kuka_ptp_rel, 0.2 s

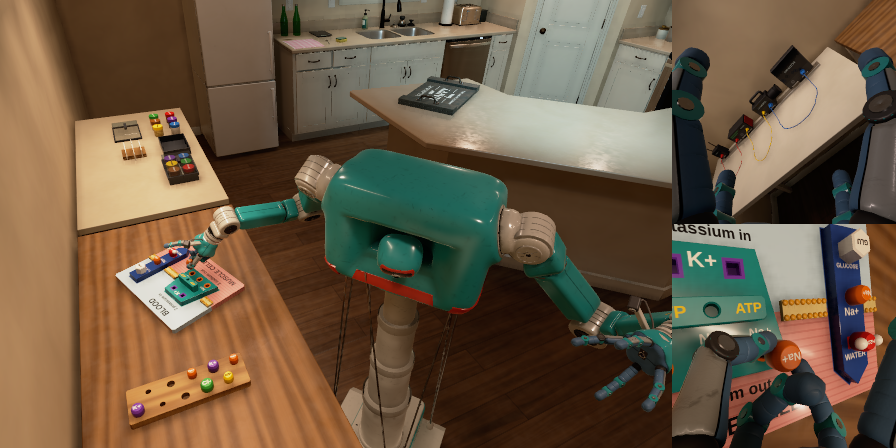R joints -38 23 41 120 21 -67 124, 143 -680 945, 31 -56 -77, -87 -49 1, 20, tips 0 -17 123, 94 0 110, 0 17 124, 17 0 79. L joints -14 37 61 123 -63 82 -129, 289 462 1253, 75 -65 -14, -66 -75 -3, 126, tips 0 73 123, 73 0 123, 0 -73 123, -73 0 123. Torso joints 585. Base. Camera 962 237 1904, -74 -35 -57, -45 89 3

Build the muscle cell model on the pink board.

R: PTP_REL {A1 0.60, A2 -0.96, A3 -0.77, A4 -1.10, A5 -1.38, A6 1.07, A7 -0.05}
R: GRIP(5.3)
